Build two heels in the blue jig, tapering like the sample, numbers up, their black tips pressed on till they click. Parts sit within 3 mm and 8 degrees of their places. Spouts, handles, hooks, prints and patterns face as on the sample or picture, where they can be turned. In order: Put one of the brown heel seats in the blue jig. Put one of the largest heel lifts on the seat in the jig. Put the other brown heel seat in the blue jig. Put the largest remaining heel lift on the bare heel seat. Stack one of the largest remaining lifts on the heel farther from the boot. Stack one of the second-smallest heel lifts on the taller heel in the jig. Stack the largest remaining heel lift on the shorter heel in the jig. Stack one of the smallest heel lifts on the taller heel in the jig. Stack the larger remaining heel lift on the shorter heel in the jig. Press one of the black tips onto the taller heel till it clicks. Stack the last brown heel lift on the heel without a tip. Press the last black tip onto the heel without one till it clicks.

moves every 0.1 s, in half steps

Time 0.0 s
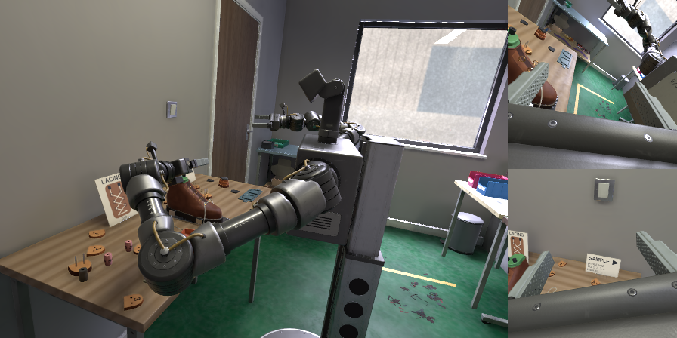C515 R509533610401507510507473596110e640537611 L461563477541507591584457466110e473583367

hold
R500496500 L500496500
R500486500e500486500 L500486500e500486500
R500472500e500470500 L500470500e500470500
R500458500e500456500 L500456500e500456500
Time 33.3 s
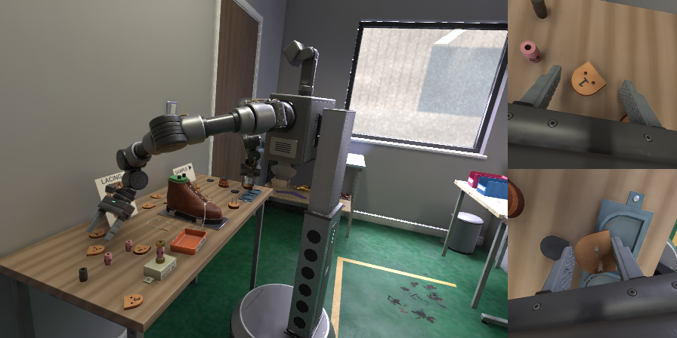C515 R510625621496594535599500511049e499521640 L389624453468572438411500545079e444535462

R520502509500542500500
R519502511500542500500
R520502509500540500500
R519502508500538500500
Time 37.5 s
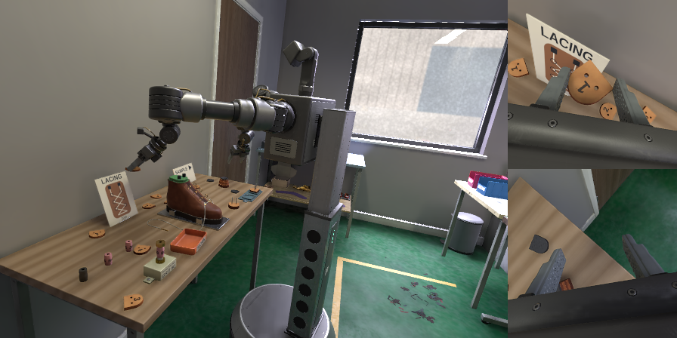C515 R486605672469585543581500558076e519501679 L390583526431572504506501600058e441514465

R490486542508458506500e580528592 L522484588501542498500
R496484534507458507500e588534588 L526498586501542498500e497516501
R503488527507458507500e594532582 L529508584503542499500e501524498
R508488520506458509500 L532516580502544501500e501524498
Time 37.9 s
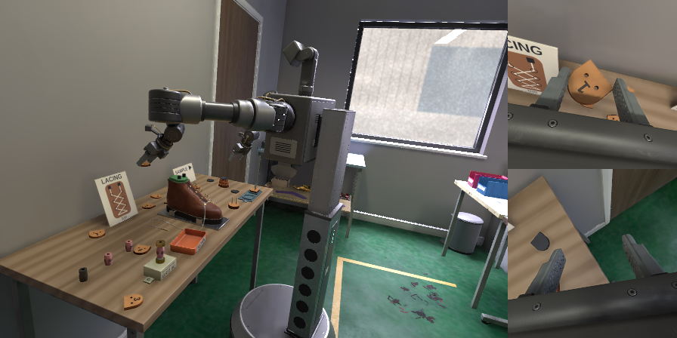C515 R485602678454581536562500578076e535507696 L395583543435572524534500594058e440516466

R515488513504458508500 L535516580502544501500
R522488503504458508500 L540516576500544500500
R527490497504456508500 L542516576500544500500
R528492491503458509500 L545516572501544498500
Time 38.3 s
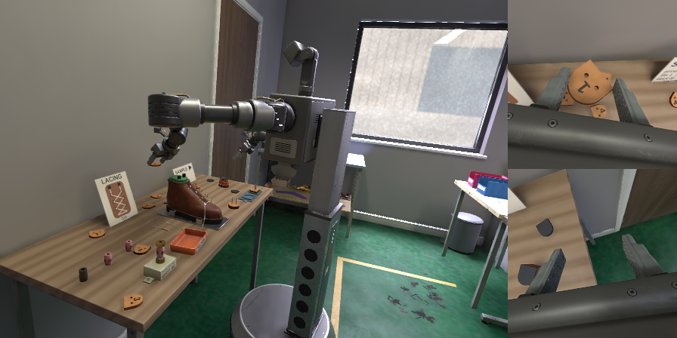C515 R489600679442577524538500593076e556511708 L402586558444572541560501580058e439519468

R529492486502460508500 L549516570501544498500
R526492484502468508500 L551516567501544498500
R519494486501478506500 L555518565502544501500
R510498492501488503500 L557520562502542501500e491510520
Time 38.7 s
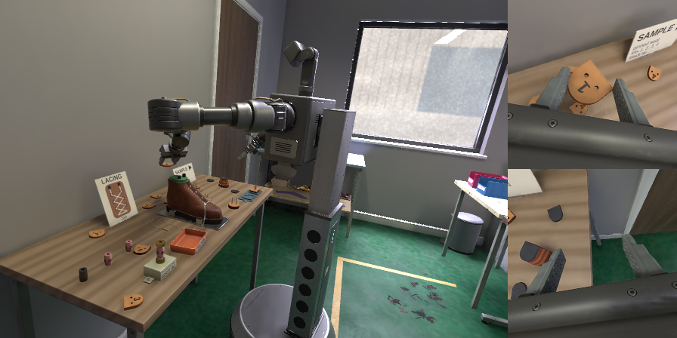C515 R494599677435574514520500598076e575518714 L412590572459572556581500559058e438523471

R501498496 L559520558500542500500e490512522
L562518555500542500500e490512522
L566520553501544498500e492516526
L570518551501544498500
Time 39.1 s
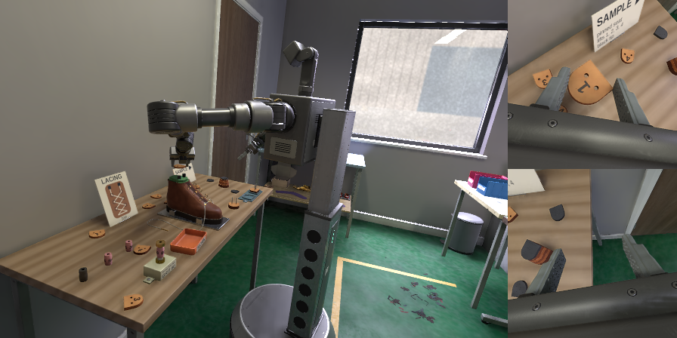C515 R494599677434574513519500598076e577518714 L425594583477572566594500533058e436525476

L573518549500544500500
L576520545500542500500
L577522544500542500500
L579522540500542500500
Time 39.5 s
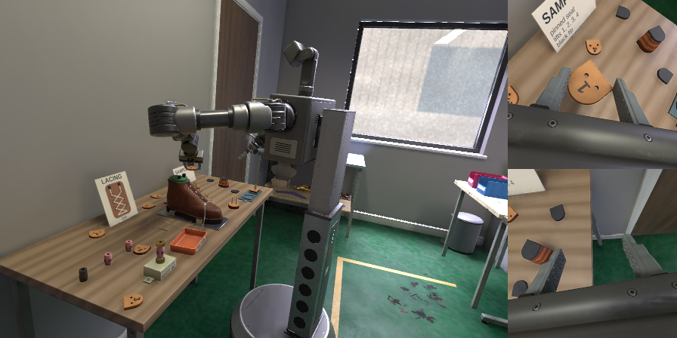C515 R494599677434574513519500598076e577518714 L440598592497572569600500504058e434529483

L583520538500544500500
L584520537500544500500
L586520533499542497500e491510555
L589522533498542499500e491508559
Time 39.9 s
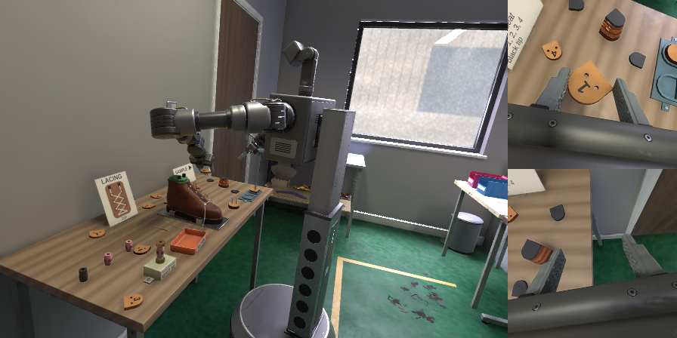C515 R494599677434574513519500598076e576518714 L456602599517572567597500475058e432532492

L589520530500542500500e494512561
L593524528500544500500e496518565
L592522525500542500500e498514567
L593522523500542500500
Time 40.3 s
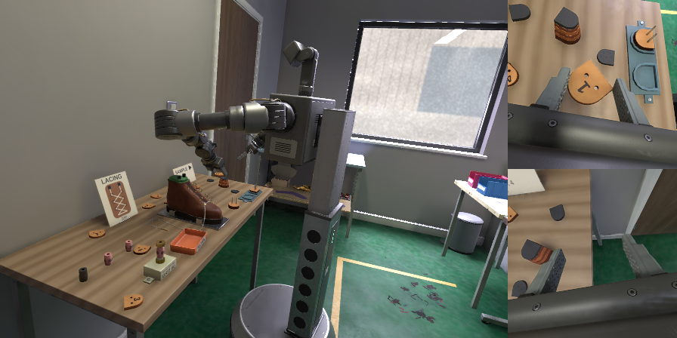C515 R494599677434574513519500598076e576518714 L474606604536572559586500448058e431534505

L594522522500542500500
L597524521500544500500
L598524520500544500500
L598522520500544500500
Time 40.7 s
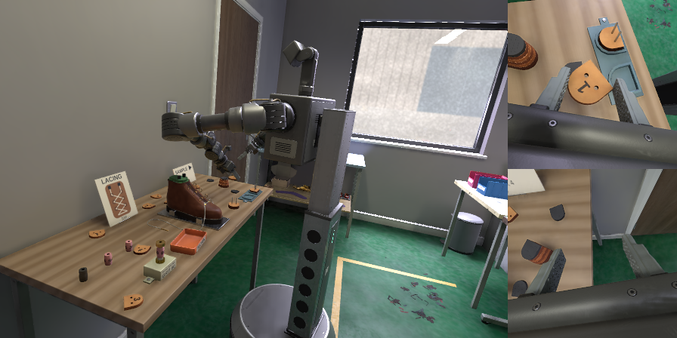C515 R494599677434574513519500598076e576518714 L493611608552572546567500426058e433538521

L597522518500542500500
L593522516500540500500
L589522516500538500500
L571516510500532500500
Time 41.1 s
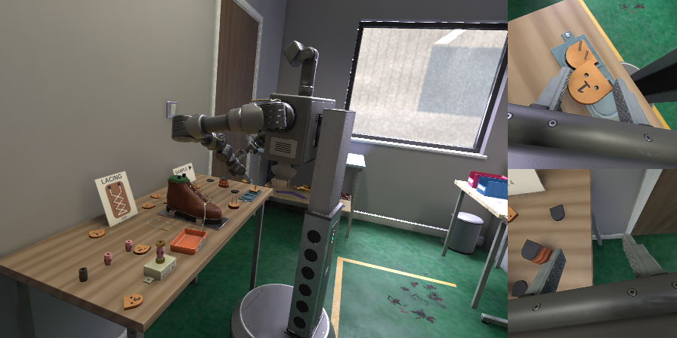C515 R494599677434574513519500598076e576518714 L512615612562572531544500410058e437541538

L549510507500522500500
L522504503500510500500
L509502501
hold
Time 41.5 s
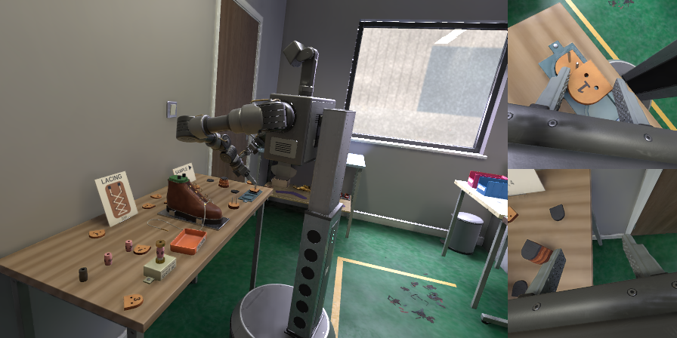C515 R494599677434574513519500598076e576518714 L516616613564572526538500407058e440542545

hold
hold
L508500513
L515500527
L521500539
